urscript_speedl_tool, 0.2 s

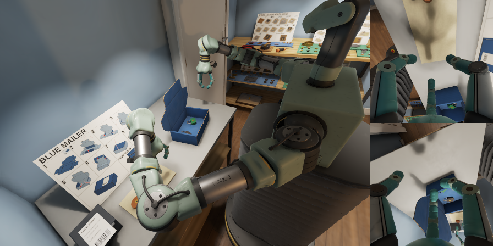R 44 507 926, -14 98 -12, 14 -10 -98, 55, tips 0 -70 147, 28 12 145, 1 5 142. L -192 569 424, 1 100 0, -98 1 22, 67, tips 0 42 146, 36 -21 146, -36 -21 146. Base. Camera 677, -9 65 76, 99 13 0

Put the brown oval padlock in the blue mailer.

speedl(in_tool([0.000, 0.000, 0.000, 0.00, 0.00, 0.00]), a=5) # right
rq_move(157) # right
set_thumb([0.000, 0.000, 0.000]) # right
set_index([0.000, 0.000, 0.000]) # right
set_middle([0.000, 0.000, 0.000]) # right
speedl(in_tool([0.209, 0.097, 0.029, -0.02, -0.02, 0.25]), a=5) # left
rq_move(134) # left
set_thumb([0.000, 0.000, 0.000]) # left
set_index([0.000, 0.000, 0.000]) # left
set_middle([0.000, 0.000, 0.000]) # left
set_base([0.000, 0.000, 0.00])
